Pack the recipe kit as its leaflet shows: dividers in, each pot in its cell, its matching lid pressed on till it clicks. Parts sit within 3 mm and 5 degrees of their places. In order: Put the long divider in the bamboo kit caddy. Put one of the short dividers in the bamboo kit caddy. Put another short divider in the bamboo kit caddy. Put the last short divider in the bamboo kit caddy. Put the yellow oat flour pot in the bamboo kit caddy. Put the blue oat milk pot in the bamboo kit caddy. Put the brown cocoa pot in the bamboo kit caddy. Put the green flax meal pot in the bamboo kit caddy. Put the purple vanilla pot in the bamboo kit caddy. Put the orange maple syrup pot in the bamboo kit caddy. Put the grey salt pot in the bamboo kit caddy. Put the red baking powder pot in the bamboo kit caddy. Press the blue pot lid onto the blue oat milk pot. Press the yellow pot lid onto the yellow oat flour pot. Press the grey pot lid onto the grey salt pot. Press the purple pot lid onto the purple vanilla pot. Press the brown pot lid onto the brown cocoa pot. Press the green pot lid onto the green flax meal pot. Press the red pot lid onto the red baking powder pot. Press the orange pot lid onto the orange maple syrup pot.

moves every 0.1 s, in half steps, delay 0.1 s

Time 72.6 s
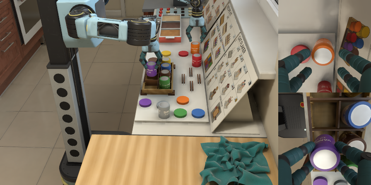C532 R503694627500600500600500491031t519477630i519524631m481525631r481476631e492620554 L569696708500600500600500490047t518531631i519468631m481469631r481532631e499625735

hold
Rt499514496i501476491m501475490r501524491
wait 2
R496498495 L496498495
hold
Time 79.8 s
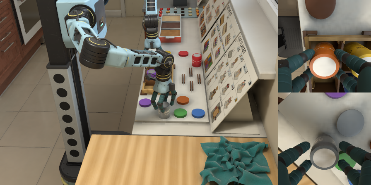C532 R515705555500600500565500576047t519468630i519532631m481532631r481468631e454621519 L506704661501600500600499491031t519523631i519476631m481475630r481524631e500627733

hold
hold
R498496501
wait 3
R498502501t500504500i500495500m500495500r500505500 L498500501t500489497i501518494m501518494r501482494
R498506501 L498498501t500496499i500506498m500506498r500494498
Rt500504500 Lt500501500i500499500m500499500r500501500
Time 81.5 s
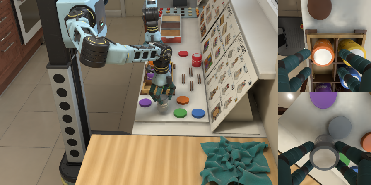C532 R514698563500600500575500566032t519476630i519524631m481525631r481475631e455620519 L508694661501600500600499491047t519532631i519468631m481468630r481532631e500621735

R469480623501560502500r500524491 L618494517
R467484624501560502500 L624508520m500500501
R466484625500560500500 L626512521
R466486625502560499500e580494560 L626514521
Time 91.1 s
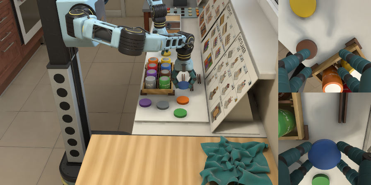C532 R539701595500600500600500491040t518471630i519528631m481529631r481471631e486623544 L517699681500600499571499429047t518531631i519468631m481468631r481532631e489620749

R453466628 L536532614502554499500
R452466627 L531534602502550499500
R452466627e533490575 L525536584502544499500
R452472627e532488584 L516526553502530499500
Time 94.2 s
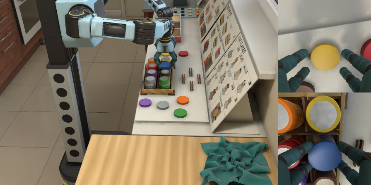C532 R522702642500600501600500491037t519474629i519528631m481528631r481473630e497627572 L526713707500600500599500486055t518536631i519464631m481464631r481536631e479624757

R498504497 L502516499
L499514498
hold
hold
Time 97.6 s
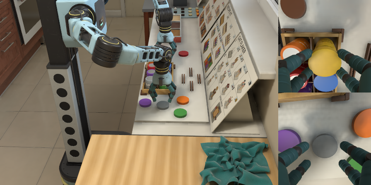C532 R515707573500600500598500483051t518466631i519534631m481534631r481466631e464623524 L523696659500600500600500491040t519529630i519472631m481472631r481529631e502621730

hold
hold
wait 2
R500498503 L498500504
R499498506
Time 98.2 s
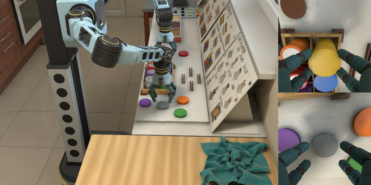C532 R515707573500600500598500483051t518466631i519534631m481534631r481466631e464623524 L523696659500600500600500491040t519529630i519472631m481472631r481529631e502621730

hold
hold
R498500501
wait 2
R498518501t500497500i500502500m500502500r500498500 L500506500t499481495i501531488m501531488r501469488
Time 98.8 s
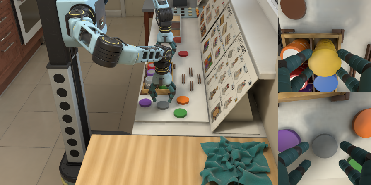C532 R515707574500600500598500483051t518466631i519534631m481534631r481466631e464623524 L523696659500600500600500491040t519529630i519472631m481472631r481529631e502621730

R500536500501500502500 L502514499t499476492i501537483m501538483r501462483
R500548500 L500522500502500499500t499475491i501538482m501538482r501461482
R500544500 L501526502i501537482m501538482r501462482
R498528501 L500536503i501537482m501538482r501462482
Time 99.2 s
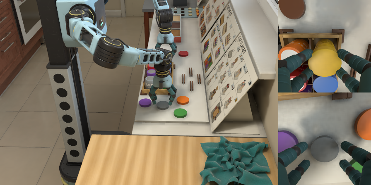C532 R515713574499600500598501483055t518464631i519535631m481535631r481465631e466626525 L523699659500600500600500491038t519528630i519473631m481472631r481528631e503622729

L498542501499500498500
L497534502
R498500501
L500514503
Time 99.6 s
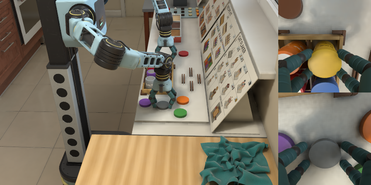C532 R514715574499600500598501483055t518464631i519535631m481535631r481465631e466627525 L523702659501600500600499491038t519528630i519473630m481473630r481527630e503623729

L500506503
L500504503
L498504501
L498504501
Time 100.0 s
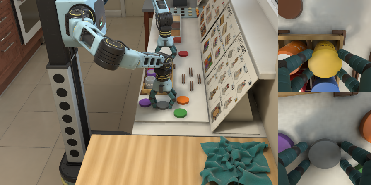C532 R515716574499600500598501483055t518464631i519535631m481535631r481465631e466627525 L523702659501600500600499491038t519528630i519473630m481473630r481527630e503624729

hold
hold
R498500501499502498500t500505501i500495501m500495501r500505500 L498502501t500481494i500529489m500529489r500471489
R498502501 L498500501t500493499i500510498m500510498r500490498
Rt500505500i500495500m500495500r500505500 Lt500501500i500499500m500499500r500501500
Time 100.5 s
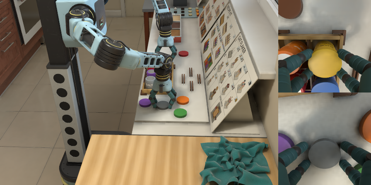C532 R515716574500600500598500482049t518467631i519532631m481532631r481467631e466627525 L523702659501600500600499491039t520528630i519473630m481472630r481528630e503623729

R498502501t500505500i500495500m500495500r500505500 L498500501t499503500i500497500m500497500r500503500
Rt500505500i500495500m500495500r500505500 L498500501t499504500i500497500m500497500r500503500
R498498501t500502499i500496499m500496499r500504499 L498498501t500502500
R498488504t500507498i500488497m500488497r500512497 L498488501t500501500
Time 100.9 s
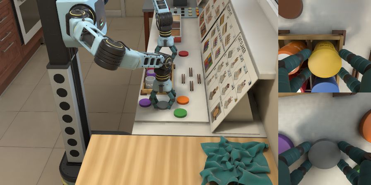C532 R515716574500600500598500482044t518470631i519530632m481530631r481470631e466627525 L523702659501600500600499491046t519532630i519469630m481469630r481531630e503623729

R495476509t500512496i500480494m500480494r500520494 L497472502r500501500
R489456529500498500500t500514497i500478494m500478494r500522494e507480502 L493450511
R480444549500496500500t500513497 L486438524t500499500
R474436571500494500500i500479494 L470450549t500500501i500498500m500498500r500501500
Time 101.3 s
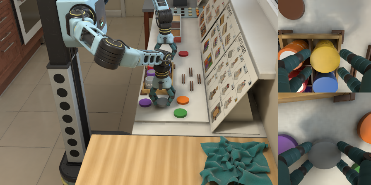C532 R514711577500600500598500483040t519472630i519528631m481529631r481471631e467625525 L523696660501600500600499491047t519532630i519469631m481469630r481532630e501620731

R468434586500494500500 L455476573t500501500r500502500
R465436595500494500500 L446504587t500502501m500498501
R463438599500494500500 L444528591
R462442601498494501500e553482542 L443546590i500499501
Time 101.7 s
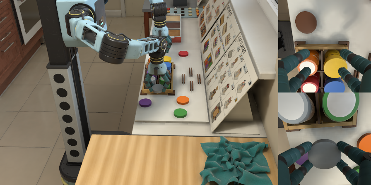C532 R509701590501600500599499485040t519472630i519528631m481528631r481471631e470622527 L516693671501600500600499491050t519534631i519467630m481467631r481533630e496619740

R463450599500492500500e555480548 L448556583
R466476587 L456566567
R473504572501494502500 L468568550r500500501e468520527
R482514545 L481550528e487510510
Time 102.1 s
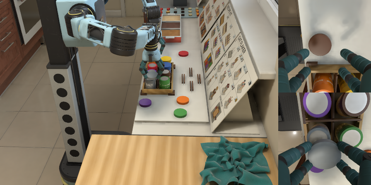C532 R503695607501600499599499490040t519472630i519528631m481528631r481471631e481620537 L508704685501600500600499491052t519534631i519466631m481466631r481534631e484623753

R490512523 L490526513e495504504
R495504506
hold
hold
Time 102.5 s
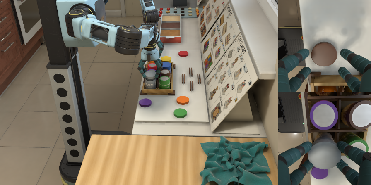C532 R502696610500600500600500490040t519472630i519528631m481528631r481471631e482621539 L507708687501600500600499491052t519534631i519466631m481466631r481534631e484624753

L499500498
hold
hold
R499500498
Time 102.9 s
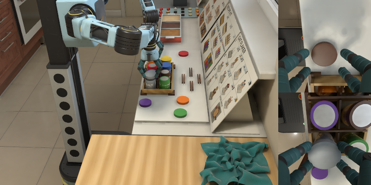C532 R502696610500600500600500490040t519472630i519528631m481528631r481471631e482621539 L507708686501600500600499491052t519534631i519466631m481466631r481534631e484624753

R498500497
hold
R499500498
hold
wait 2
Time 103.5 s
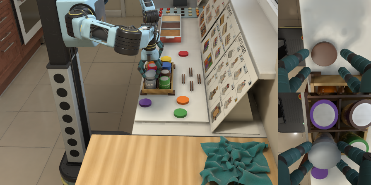C532 R502696610500600500600500490040t519472630i519528631m481528631r481471631e482621539 L507708686501600500600499491052t519534631i519466631m481466631r481534631e484624753

R496508498t499519494i501469488m501468488r501532488
R496516498t499524492i501463483m501462483r501538483
R498522497i501462482m501461482r501539482
R498526497502498499500t500524492
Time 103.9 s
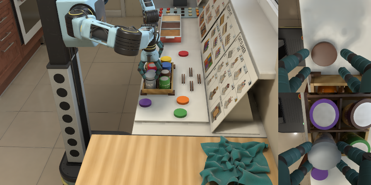C532 R502698610500600500600500490038t519473630i519527630m481527631r481472631e482622539 L507708686501600500600499491052t519534631i519466631m481466631r481534631e484624753

R499536498i501463483m501462482r501538482
R497544500
R497536500500500500500
hold
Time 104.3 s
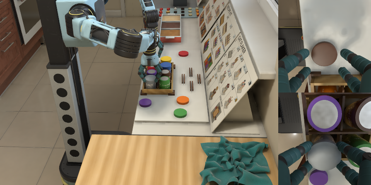C532 R502702610500600500600500491037t520473630i519527630m481527630r481472630e482624539 L507708686501600500600499491052t519534631i519466631m481466631r481534631e484624753

R499514498
R499504498
R499502498
hold
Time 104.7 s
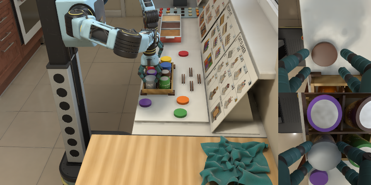C532 R502702610500600500600500491037t520473630i519527630m481527630r481473630e482624539 L507708687501600500600499491052t519534631i519466631m481466631r481534631e484624753

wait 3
R497502500t499518494i500471489m500471489r500529489
R497498500t500506499i500490498m500490498r500510498
Rt500499500i500501500m500501500r500499500
Rt500497500i500503500m500503500r500497500
Rt500496500i500503500m500503500r500497500
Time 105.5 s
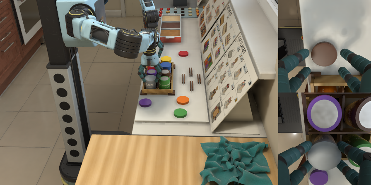C532 R502702610500600500600500491041t520472630i519529631m481528630r481471630e482624539 L507708686501600500600499491052t519534631i519466631m481466631r481534631e484624753

R497498500
R497488500i500502500m500502500r500498500
R499474498r500499500
R498450494500502500500e493472488
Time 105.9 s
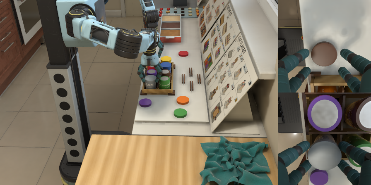C532 R502702610500600500600500491047t520468630i519531631m481531630r481468630e482624539 L507708686501600500600499491052t519534631i519466631m481466631r481534631e484624753

R495434484e485466481
R488444459500504500500t499499500i500501500m500501500r500499500e468470462
R481472434500506500500t499499501m500502501e445484446
R478510416500506500500t499499501i500502501
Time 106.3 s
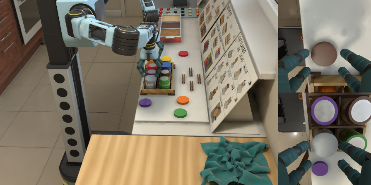C532 R501692606500600501599500490049t520467630i519532630m481532630r481468630e477619533 L507708687501600500600499491052t519534631i519466631m481466631r481534631e484623753

R476540410498508501500t499499501r500499501
R477558412498506501500
R476566414498508501500
R479564420
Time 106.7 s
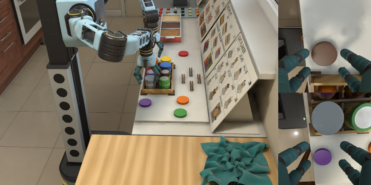C532 R498698591500600501599500486052t519466631i519534631m481534631r481466631e465622524 L507708686501600500600499491052t519534631i519466631m481466631r481534631e484623753

R480558429499506498500
R485540451
hold
hold
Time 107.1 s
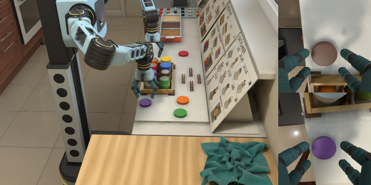C532 R495707580500600500598500483052t519466631i519534631m481534631r481466631e457624520 L507708686501600500600499491052t519534631i519466631m481466631r481534631e484623753

hold
hold
hold
hold
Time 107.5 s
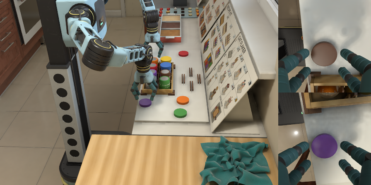C532 R495708580500600500598500483052t519466631i519534631m481534631r481466631e457624520 L507708686501600500600499491052t519534631i519466631m481466631r481534631e484623753

R498498501
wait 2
R500518503t500498500i500502500m500502500r500498500
R498534504501500502500
R497544502r500498500
R498542501e517510509
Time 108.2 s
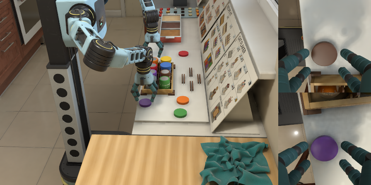C532 R495712581500600500598501482055t519464631i519536631m481535631r481465631e458626521 L507708686501600500600499491052t519534631i519466631m481466631r481534631e484623753

R497528500
hold
hold
hold
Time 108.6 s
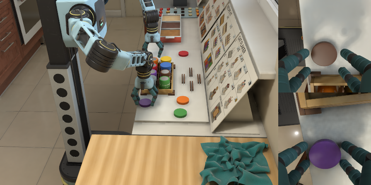C532 R495716581499600501598501483055t519464631i519536631m481536631r481465631e460626522 L507708686501600500600499491052t519534631i519466631m481466631r481534631e484624753

R500502500499502498500t500505500i500495500m500495500r500505500
R500506497
Rt500505500i500495500m500495500r500505500
Rt500505500i500495500m500495500r500505500
Rt500505500i500495500m500495500r500505500
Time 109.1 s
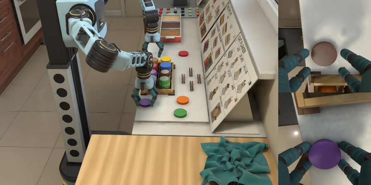C532 R495716580500600500598500482046t519469631i519532631m481531631r481468631e460627522 L507708686501600500600499491052t519534631i519466631m481466631r481534631e484624753

R498500501t500500499i500494500m500499500r500505500
R498490501t500503499i500494499m500494499r500505499
R498474501t500509498i500486497m500485497r500513497
R499446506500498500500t500515497i500479494m500478494r500521494
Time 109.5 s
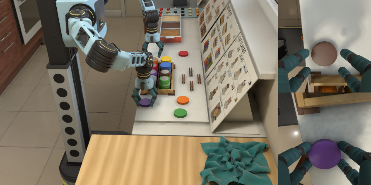C532 R495716580500600500598500482043t519471631i519530632m481530631r481470631e459626521 L507708686501600500600499491052t519534631i519466631m481466631r481534631e484624753

R500422513500496500500t500515496i500478493m500477493r500522493
R504408535
R509406557500496500500
R515426585498494501500r500521494e576476542
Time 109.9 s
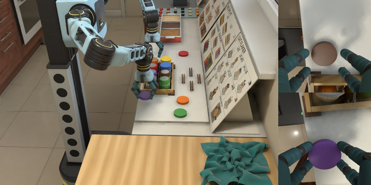C532 R495703583501600500599500483039t519473630i519529631m481529631r481471631e460622521 L507708686501600500600499491052t519534631i519466631m481466631r481534631e484624753

R520450606498494501500e600482564
R521476621500494500500e611488581
R523492627500494500500
R522500630502494499500
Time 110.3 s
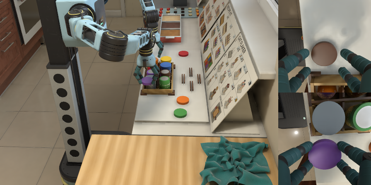C532 R499695600500600499599500486039t519473630i519529631m481529631r481471631e477620533 L507708686501600500600499491052t519534631i519466631m481466631r481534631e484624753

R521504628502494499500
R520504616
R515504600503496500500
R509502567
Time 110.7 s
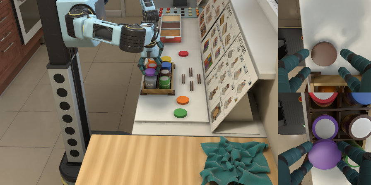C532 R502696618500600499599500489039t519473630i519529631m481529631r481471631e488622546 L507708686501600500600499491052t519534631i519466631m481466631r481534631e484624753

hold
hold
R500500500
hold
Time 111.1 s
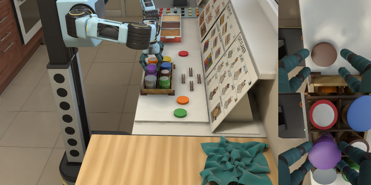C532 R504696627499600500600501490039t519473630i519529631m481529631r481471631e492623554 L507708687501600500600499491052t519534631i519466631m481466631r481534631e484624753

hold
R498508497502498499500t499519494i500469488m500467487r500531488 L497516500t500502500i500498500m500498500r500502500
R495516496t499524491i500462483m500461482r500538483 L496534498
R495524496t499525491i500462482m500460481r500539482 L498544497m500498500
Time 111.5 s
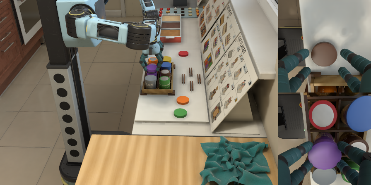C532 R504697627500600500600500491038t519473630i519528631m481529631r481472631e491624553 L507709687500600500600499491053t519535631i519466631m481466631r481534631e484625753

R498528497 L498540497
R499536498e503510510 L499526498500500500500
R499544498e502516509 L497514500
R497534500
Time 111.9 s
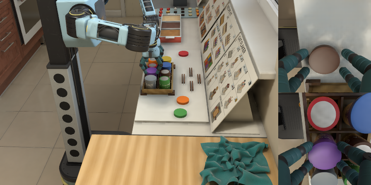C532 R504701627500600500600500491037t519474630i519528631m481528631r481472631e491626554 L507715686500600500600500491055t519536631i519465631m481465631r481535631e485627752

hold
R499516498500500500500
R499506498
R499504498
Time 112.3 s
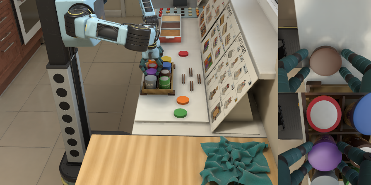C532 R504702627501600500600499491037t519474630i519527630m481528631r481472630e492626554 L506716686500600500600500491055t519536631i519465631m481464631r481535631e486627751

hold
hold
hold
hold
hold
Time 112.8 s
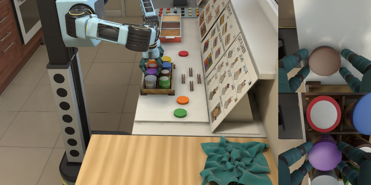C532 R504702627501600500600499491037t519474630i519527630m481528631r481472630e492626554 L507716686500600500600500491055t519536631i519465631m481464631r481535631e486627751

hold
hold
L500498497
hold
hold
L499500498
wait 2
R499504498t500513497i500480494m500479494r500521494 L497504500t500495500i500505500m500505500r500495500
R499500498t500499500i500501500m500499500r500501500 L497506500
Rt500498500i500502500m500502500r500498500 Lt500495500i500505500m500505500r500495500
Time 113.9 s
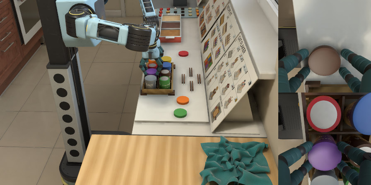C532 R504702627501600500600499491038t519473630i519528630m481528631r481471630e492626554 L507716686500600500600500491051t519534631i519466631m481466631r481533631e486627751

Rt500496500i500503500m500504500r500496500 Lt500495500i500505500m500505500r500495500
Ri500503500 L498504501t500495500i500505500m500505500r500495500
R499498498t500498500 L498502501t499500500i500505500m500501500r500494500
R499488498 L498490501500500500500t500499499i500502499m500502499r500498499
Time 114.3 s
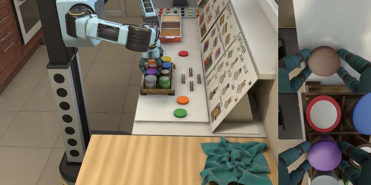C532 R504702627500600500600500491046t519470630i519532630m481532631r481468630e492626554 L507716686500600500600500491045t519529631i519468631m481469631r481530632e486627751

R499474498t499498500m500501500 L499476498t500493498i500510498m500510498r500491498
R501452489i500501500m500501500 L501448494t500487497i500518496m500519496r500483496
R506436475 L500424487t500484496i500523493m500524493r500478493
R521442443t500499501r500499501 L505404464i500522494e514466492
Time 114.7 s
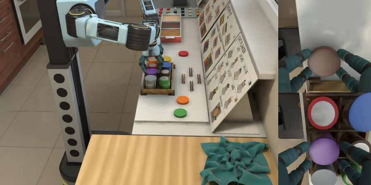C532 R504697626501600500600500491048t519468630i519533630m481533631r481467630e491624553 L507711686500600500600500491041t519528631i519471631m481471631r481528631e485626752

R535464412t500499501i500501501 L511402436e540462466
R548494389t500499501 L519422404e566470436
R551516379m500501500 L525450382t499487497m500522494e581484406
R551528377 L526476368e585494385
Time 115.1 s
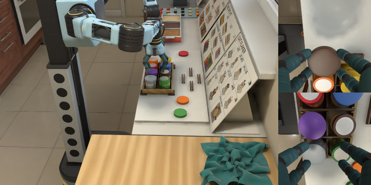C532 R511692610500600501600500491051t519466631i519534631m481533631r481466631e483620540 L510696673500600500600500491040t519527630i519471631m481471631r481528631e493620744

R549532378 L527492362
R548534379e454502454 L527500362
R548534379 L529502361
R551534379 L529504361
